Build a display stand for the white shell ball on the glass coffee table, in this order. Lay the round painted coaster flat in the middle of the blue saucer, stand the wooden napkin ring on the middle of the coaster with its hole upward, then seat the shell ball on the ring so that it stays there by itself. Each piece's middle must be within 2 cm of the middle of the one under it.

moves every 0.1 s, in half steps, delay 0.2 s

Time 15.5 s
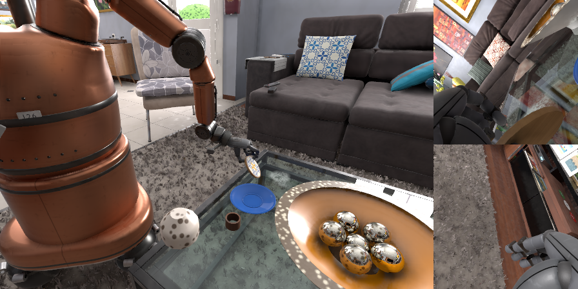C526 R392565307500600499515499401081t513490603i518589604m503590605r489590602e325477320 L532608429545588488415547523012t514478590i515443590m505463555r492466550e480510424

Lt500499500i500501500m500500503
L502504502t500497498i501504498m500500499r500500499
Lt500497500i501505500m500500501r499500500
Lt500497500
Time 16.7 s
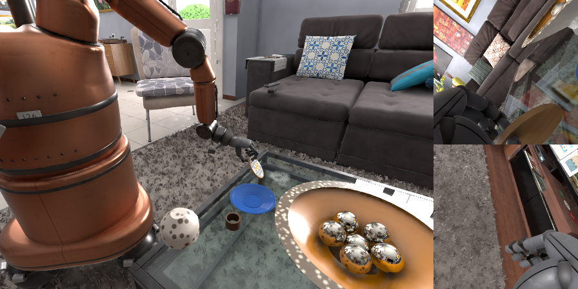C526 R392565307500600499515499401081t513490603i518589604m503590605r489590602e325477320 L533608428545588488415547523001t515472591i516454592m505464562r492466556e480510424

Lt501494497i501505497
Lt500493498i501506497m500500497r500500498
Lt500494498r500500498
Lm500500497r500500498
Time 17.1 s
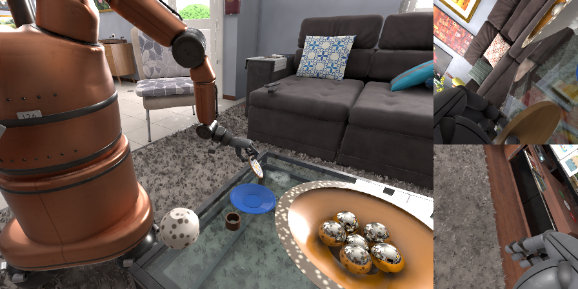C526 R392565307500600499515499401081t513490603i518589604m503590605r489590602e325477320 L533608428545588488415547523000t515471590i516454591m505463560r492466553e480510424

Lm500500497r500500498
L502502500
L502488498m500500498r500500498
L500470494
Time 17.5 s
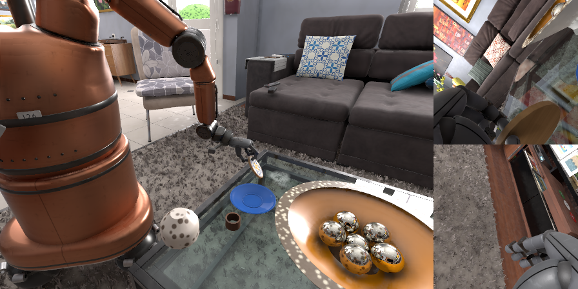C526 R392565307500600499515499401081t513490603i518589604m503590605r489590602e325477320 L533608428545588488415547523000t515471590i516454591m506463556r492466551e480510424

L500462474t500494498i501507497m500499498r500499498
L502462448
L501478426
L500494414
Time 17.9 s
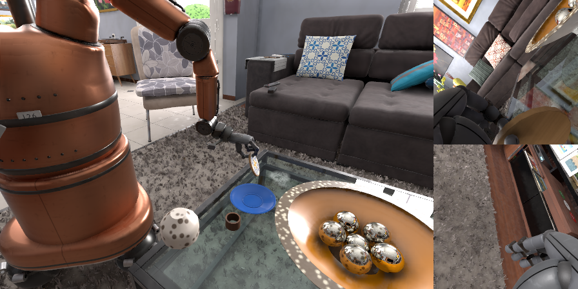C526 R392565307500600499515499401081t513490603i518589604m503590605r489590602e325477320 L533602426545588488415547523000t515470590i516455592m506463554r492466548e485503422

L499504408i501507495r500499499
L501506406
L500508410
L500506418
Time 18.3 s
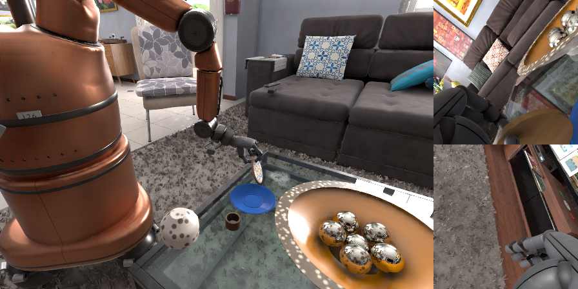C526 R392565307500600499515499401081t513490603i518589604m503590605r489590602e325477320 L533599408545588488415547523000t514471590i516455592m506462553r492465547e488498411

L501504434
L500504450
L500504472
L501504490
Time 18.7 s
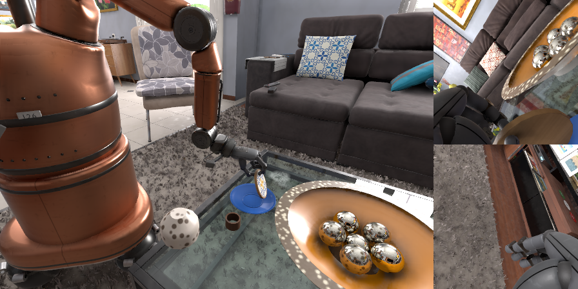C526 R392565307500600499515499401081t513490603i518589604m503590605r489590602e325477320 L533600391545588488415547523000t514471590i516455592m506462553r492464547e487498402

hold
hold
L504510502
L506518502
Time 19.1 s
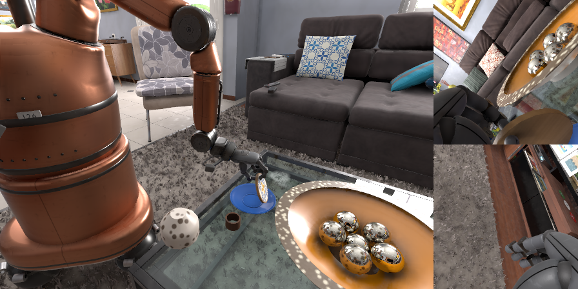C526 R392565307500600499515499401081t513490603i518589604m503590605r489590602e325477320 L533600387545588488415547523000t514471590i516455592m506462553r492464547e487498400

L504518502
L502514502t501496498i501505496
L500512502t500499500i500502499
L496514502t500501500i500499500
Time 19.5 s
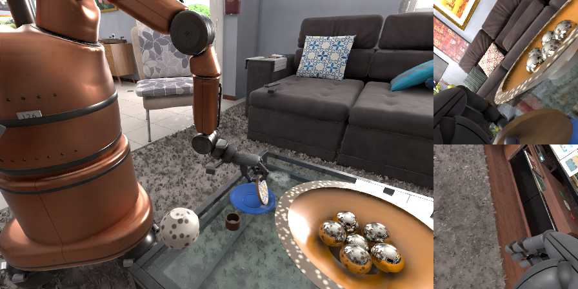C526 R392565307500600499515499401081t513490603i518589604m503590605r489590602e325477320 L533602387545588488415547523000t514471590i516455592m506462553r492464547e486501400

L490516503500500502500t500503500i500497500
L488520503502500504500t500501500i500499500
L486526503502500506500t500503500i499498500
L486530505501500508500t500506500i499493500m500500501r500500501
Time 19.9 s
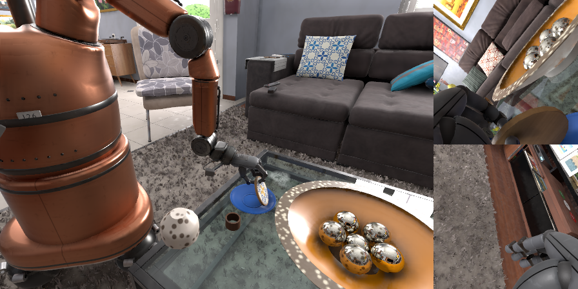C526 R392565307500600499515499401081t513490603i518589604m503590605r489590602e325477320 L532604388545589488415547523001t514472590i516454592m506462553r492464547e485503401

L486530505503500510500t499512501i498485499m500500502r500501504
L488530503503500512500t500506500i499493499m500501507
L490528503503500514500t499510500i499490499m500502507r500501505
L492526503505500514500t499506500i499494500m500501506r500501505
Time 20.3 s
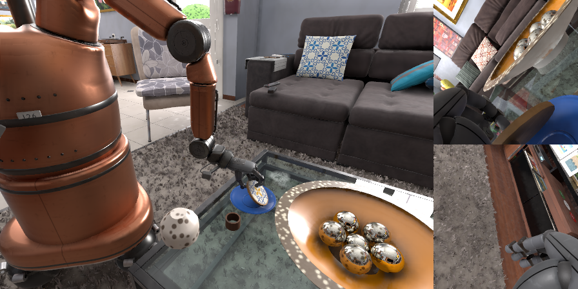C526 R392565307500600499515499401081t513490603i518589604m503590605r489590602e325477320 L529610389540591489412541524011t514478591i515446592m506462554r492465548e483505401

L494524502505500514500t498507500i499492500m500500504
L496522502503500514500t499505501i499493500
L496516502503500512500t500505502r500500501
L494512502503500508500t500505503i499495502
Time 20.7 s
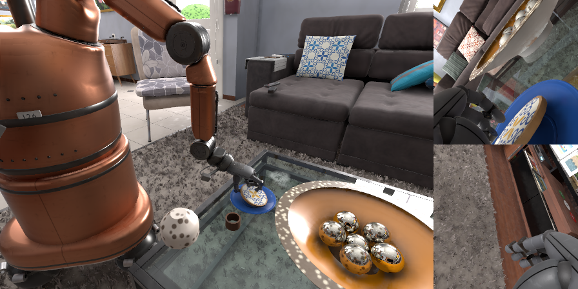C526 R392565307500600499515499401081t513490603i518589604m503590605r489590602e325477320 L526615390530595492408531525025t513488591i513436591m506464561r492466554e483506401

L492504501502500506500t501504504
L490498503500500506500t500504504i500495504
L490492503t500504504
L490486503502500502500
